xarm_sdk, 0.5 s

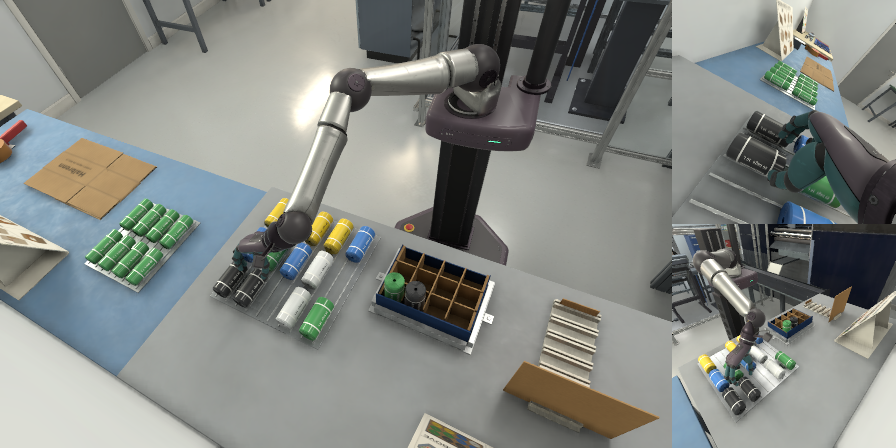R 659 -422 71, 19 -14 -97, -11 -99 12, 52, tips 15 13 124, 24 80 126, 6 80 126, -10 40 66, -22 39 60. Base. Camera 1073 85 955, -55 -31 -78, -37 92 -11
arm.set_servo_cartesian([658.6, -422.0, 70.6, 173.1, -11.9, -4.7])
arm.set_gripper_position(463)
arm.move_thumb(15.2, 12.8, 124.5)
arm.move_index(23.9, 80.0, 125.6)
arm.move_middle(6.2, 80.3, 125.5)
arm.move_ring(-10.1, 40.4, 66.3)
arm.move_little(-21.6, 38.9, 59.6)
base.move(0.0, 0.0, 0.0)

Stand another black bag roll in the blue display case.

arm.set_servo_cartesian([659.0, -419.6, 71.4, 172.9, -11.9, -4.7])
arm.set_gripper_position(465)
arm.move_thumb(15.3, 12.6, 124.5)
arm.move_ring(-10.1, 40.4, 65.8)
arm.move_little(-21.4, 38.9, 59.7)
base.move(0.0, 0.2, 0.0)
